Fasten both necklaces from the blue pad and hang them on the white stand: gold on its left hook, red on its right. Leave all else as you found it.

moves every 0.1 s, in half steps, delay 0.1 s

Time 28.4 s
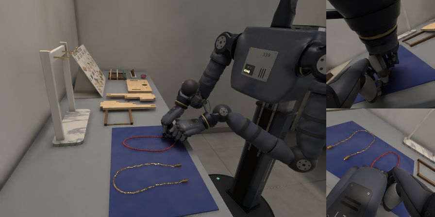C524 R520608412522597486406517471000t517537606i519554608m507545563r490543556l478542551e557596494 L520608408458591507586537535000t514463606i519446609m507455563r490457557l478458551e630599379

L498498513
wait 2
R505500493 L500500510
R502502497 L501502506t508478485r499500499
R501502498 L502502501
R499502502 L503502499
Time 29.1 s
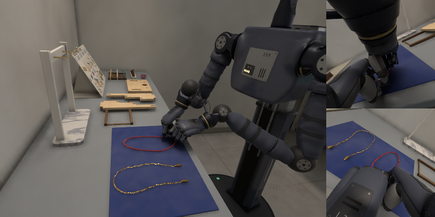C524 R520609413522597486406517471000t517537606i519554608m507545563r490543556l478542551e558596494 L520609409458590507586537535000t514463606i519447609m507455563r490457556l478458551e630599379

R499504504 L502502497
R499504504 L502502497
R498504503t504521486i505479482l500500499 L502502497
R497504505 L502502497
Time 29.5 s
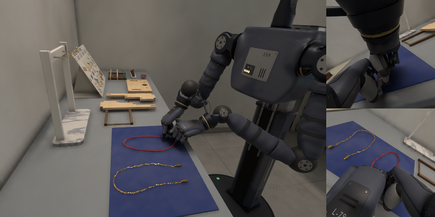C524 R520609413522596485406517470000t517537606i519554608m507545563r490543556l478542551e558596495 L520609408458590507586537535000t517464606i519447608m507455563r489457556l478458551e631599378

Rt504523485i505478481
Ri505478481
hold
L501500496
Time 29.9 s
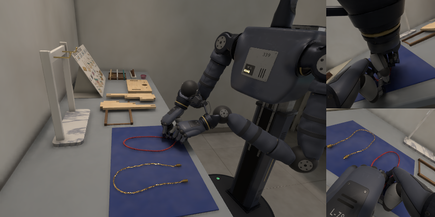C524 R520609413522597486406517470000t518537606i519554608m507545563r490543556l478542550e558596495 L520609408458590507586537535000t518464606i519447608m507455563r489457556l478458551e631599378

Rt503518489i504482486 Lt503482490i504517486
Rt501506497i501493496 L502498497t501494497i501507496
R498498503t500499500i500501500 L502496497t500501500i500499500
Rt500498500i500502500 Lt500502500i500498500
R499496502t500496500i500504500 L501496496t500503500i500497500
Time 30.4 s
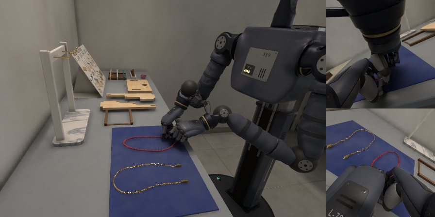C524 R520609413522597486406517470000t518536607i519554609m507545563r490543556l478542550e558596495 L521609408458590507586537535000t518465607i519446609m507455563r489457556l478458551e631599378

R498486506t500495500i500504500 L503486492t500505501i500496500
R495476514t499489501i498513500m500499505r500498504l501498502 L507476483t499511500i499487499m500501505r500500503l501502503e494496474
R489466534498494499500t499490500i498513499m500499506r500499503l501498505 L512468458499506497500t499511500i498486499m500500506r500501504l500501503e495488433
R482462546497486501500m500500506r500498507 L518466435498514496500t499506500m500500506r501502507l501502505e502478406
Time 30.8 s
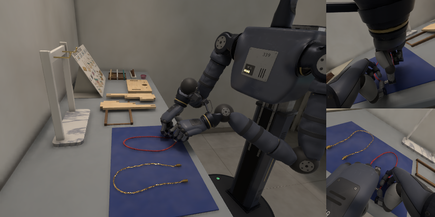C524 R519607415522597486406517471009t518529607i518561609m507545564r490542557l478541551e557595495 L521606406458590507586537535009t518471607i519440609m507455564r489457557l478459552e631599375

R486470531497476501500m500500506r500500504l500499506 L517474434499524494500t499501500m499500505l500501503
R494482508496468499500m500500505r500500504 L510484446498532492500m499501504r500499503
R499490494494466501500m500499504r500500502l500500503 L506490453498536492500m500501504r500500502l500500502
R500492490494466501500r500500502 L504494456497536491500r500500502
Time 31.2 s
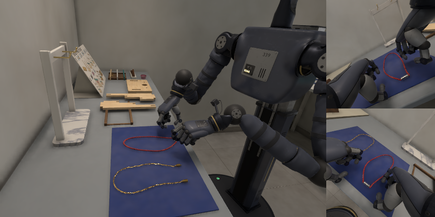C524 R516600421524596488414516452020t517523606i517571608m507544573r490541564l478539558e551592503 L525601392465593513593533516019t517477607i517429608m506456573r490459563l478460556e631590349

R502492487494464501500l501500501 L504496459497536491500r500501502
R503492485494464501500r500499501 L505496462498536492500l500500501
R503494485496464499500r500499501 L503494463498536492500
R504492483496464499500 L502494462498536492500l501500501
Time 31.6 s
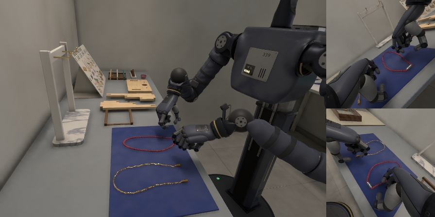C524 R517599419526596490427513433019t517523606i517571608m507543574r490541565l479539559e548591504 L526600384474595518596528493019t517477607i517429608m506456574r490459566l478460558e630580335

R504492483494466501500 L502496462497536491500
R504492483494466501500 L502496465497536491500
R504494483494464501500 L503496468500536490500
R503492482493464500500 L501496467500536490500
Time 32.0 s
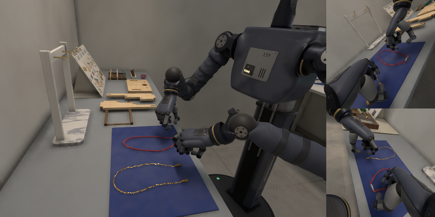C524 R518597415528596495448511415019t517523606i517571608m507543574r490540566l479539559e543588503 L527599377486597521592521467019t517477607i517429608m506456574r490460566l479460559e627567323

R503494482494464498500 L502496465498536492500
R504494481496466499500 L503496468497536491500
R505492482494466501500 L502496470497536491500
R505492482494464501500 L502496470498536492500
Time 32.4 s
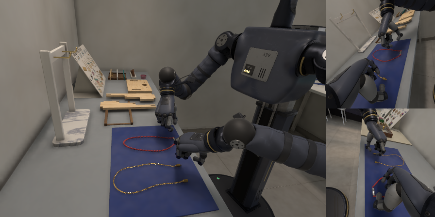C524 R519596411529596499473507404019t517523606i517571608m507543574r490540566l479539559e538586500 L528598369498598522581514443019t517477607i517429608m506456574r490460566l479460559e622560319

R503494482494464501500 L503496468498536492500
R503494482494466501500 L502496470496536492500
R505492482496466499500 L500498468496536492500
R505492482496466499500 L500498468497536491500
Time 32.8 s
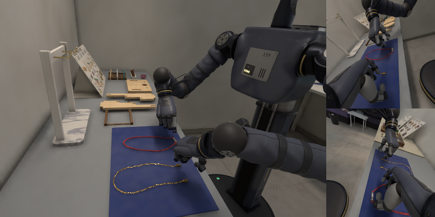C524 R519594408528596503499503400019t517523606i517571608m507543574r490540566l479539559e533583495 L529597362510598519563509423019t517477607i517429608m506456574r490460566l479460559e615558319

R502494487496472499500 L502500470497536491500
R501496491497482501500 L502500470497536491500
R502498497497490501500 L501502471497536491500e452478510
L498504474496534492500e452474510
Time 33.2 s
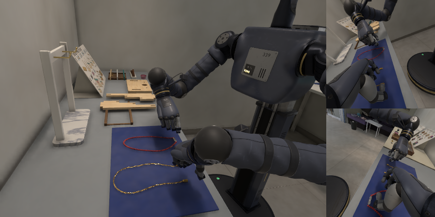C524 R520593405527596506520500402019t517523606i517571608m507543574r490540566l479539559e529580490 L530597355521597513540504409019t517477607i517429608m506456574r490460566l479460559e605555321

L495516487496526495500
R500500500 L493526500498516496500
L494526505
L494518505498502499500
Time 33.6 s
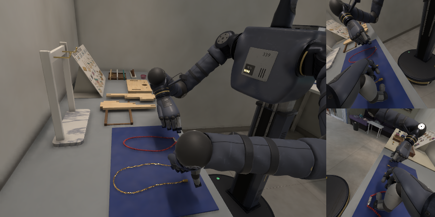C524 R520593405527596506522500402019t517523606i517571608m507543574r490540566l479539559e529580489 L529601352527596506521501402019t517477607i517429608m506456574r490460566l479460559e595553325

L497512505
L498506503
hold
hold
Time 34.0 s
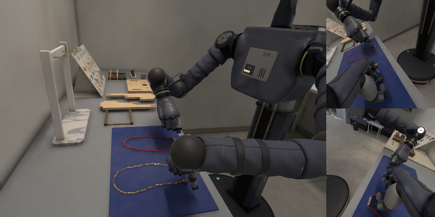C524 R520593405527596506522500402019t517523606i517571608m507543574r490540566l479539559e529580489 L528603352528596506521500402019t517477607i517429608m506456574r490460566l479460559e594553326

L497510505t501496500i501504500
L492520509500498500500t501495500i501505500
L489526512i501505500
L489528512499498502500i500503500
